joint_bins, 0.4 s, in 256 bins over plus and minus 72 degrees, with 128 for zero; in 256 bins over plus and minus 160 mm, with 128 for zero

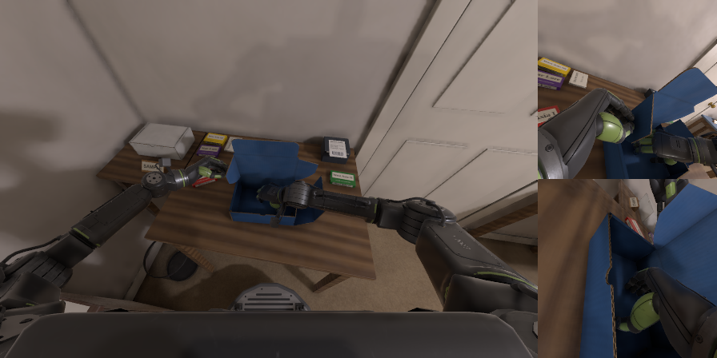R joints 51 28 -85 97 30 -45 24, 458 -1 780, 16 -4 -99, 57 82 6, 58, tips 16 10 125, 21 83 125, 4 83 125, -12 83 122, -27 85 110. L joints 27 50 -43 90 126 -30 -1, 506 148 921, -7 -93 -35, -100 8 -2, 0, tips 14 -41 123, 21 -56 125, 4 -56 125, -13 -56 122, -27 -59 109. Torso joints 450. Base. Head 0 52. Camera 95 2 1412, 61 0 -79, 0 -100 0

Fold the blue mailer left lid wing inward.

128 128 128 128 128 128 128 113 128 129 128 128 128 128 128 128 128 128 128 128 128 128 128 132 125 119 133 119 138 138 11 128 126 128 128 128 128 128 128 128 128 128 128 128 128 128 128 128 128 128 128 128
